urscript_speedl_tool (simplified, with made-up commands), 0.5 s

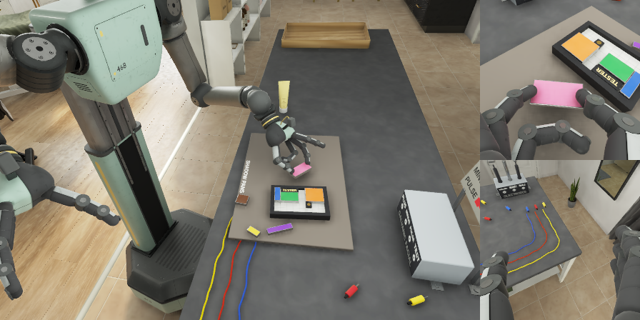R -280 369 252, 63 56 -54, -58 -13 -80, 126, tips 0 -75 145, 23 74 147, 0 74 147, -23 74 147. L 133 651 711, 47 61 -64, -81 0 -59, 48, tips 0 29 144, 23 -104 128, 0 -37 148, -23 22 98. Base. Camera 1634, -5 66 75, 100 7 0

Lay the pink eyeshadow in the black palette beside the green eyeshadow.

right: speedl(in_tool([0.000, 0.000, 0.000, 0.00, 0.00, 0.00]), a=5)
right: rq_move(0)
right: set_thumb([0.000, 0.000, 0.000])
right: set_index([0.000, 0.000, 0.000])
right: set_middle([0.000, 0.000, 0.000])
right: set_ring([0.000, 0.000, 0.000])
left: speedl(in_tool([0.063, 0.100, 0.046, -0.50, -0.04, 0.38]), a=5)
left: rq_move(189)
left: set_thumb([0.000, 0.000, 0.000])
left: set_index([0.000, 0.000, 0.000])
left: set_middle([0.000, 0.000, 0.000])
left: set_ring([0.000, 0.000, 0.000])
set_base([0.000, 0.000, 0.000])
